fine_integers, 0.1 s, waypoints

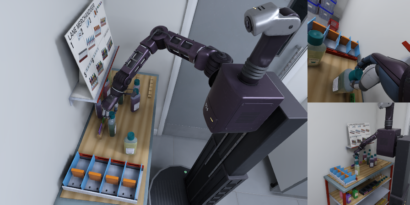R 510 -180 186, 0 0 -100, 71 71 0, 28, tips 13 17 104, 20 57 105, 5 57 105, -8 34 50, -18 33 45. Base. Camera 447 432 954, -15 -66 -73, -99 10 12
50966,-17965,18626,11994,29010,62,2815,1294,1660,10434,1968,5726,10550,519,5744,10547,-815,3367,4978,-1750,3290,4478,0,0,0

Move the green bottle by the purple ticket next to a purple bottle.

50098,-18764,19260,12878,28642,68,1359,1394,3060,10134,1868,5026,10350,519,4945,10247,-815,3467,4778,-1748,3387,4341,-7,14,3
